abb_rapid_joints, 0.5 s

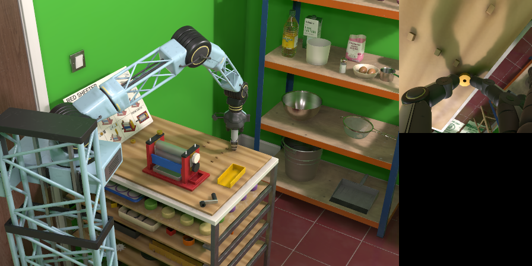R joints 42 65 19 76 -24 42 -27, 755 -406 35, 3 1 -100, 98 20 3, 18, tips 0 -23 175, 30 115 165, 0 18 176, -30 113 167. Torso joints 684. Base. Camera -1330 -820 1347, 83 23 -51, 27 -96 0
MoveAbsJ [42.0,64.7,19.1,76.1,-24.4,42.0,-26.5], vmax, fine, tool0;
g_MoveTo 17.6;
Set_thumb [0.0,-23.1,174.9];
Set_index [30.3,115.1,164.8];
Set_middle [0.0,17.8,176.5];
Set_ring [-30.3,112.5,166.9];
Set_torso [683.9];
Set_base [0.0,0.0,0.0];

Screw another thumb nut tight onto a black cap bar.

MoveAbsJ [42.8,62.3,19.9,78.0,-24.5,42.8,-28.3], vmax, fine, tool0;
g_MoveTo 3.0;
Set_thumb [0.0,-10.4,170.4];
Set_index [30.3,99.4,174.9];
Set_middle [0.0,0.6,169.4];
Set_ring [-30.3,100.9,174.1];
Set_base [0.1,0.0,0.0];
